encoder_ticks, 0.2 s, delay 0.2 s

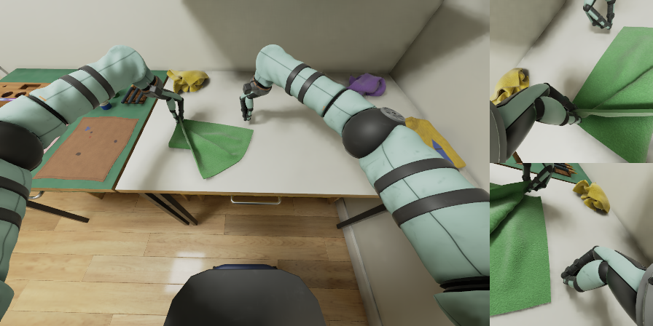R joints 95 23 -59 45 106 -85 34, 672 -7 813, -35 0 -94, 80 53 -29, 0, tips 11 38 103, 19 42 105, 3 42 106. L joints 86 55 -62 64 118 -83 23, 660 235 815, -34 0 -94, -82 48 30, 0, tips 12 -34 106, 19 -43 106, 3 -42 106. Torso joints 133. Base. Head 0 41. Camera 221 2 1223, 53 0 -85, 0 -100 0
3131,2311,1378,2555,3249,1086,2435,0,11,38,103,19,42,105,3,42,106,3029,2676,1339,2775,3392,1104,2307,0,12,-34,106,19,-43,106,3,-42,106,133,0,0,2048,2049,2519

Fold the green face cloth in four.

3132,2306,1378,2546,3243,1092,2428,0,11,39,102,18,41,105,3,42,106,3030,2670,1337,2768,3386,1106,2305,0,15,-59,95,16,-26,99,4,-35,102,133,0,0,2048,2048,2518
